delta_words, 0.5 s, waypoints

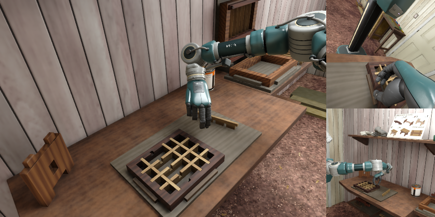R 94 446 580, 0 100 -8, -2 -8 -100, 19, tips 15 30 125, 24 64 125, 6 64 126, -10 40 66, -22 39 60. Base. Camera 544, -5 55 83, 100 9 0

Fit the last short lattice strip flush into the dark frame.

R right 79 down 26 away 90 tipaway 1 cw 36 open 1t500500500i500500500m500500500r500500499l500500500 B500500500
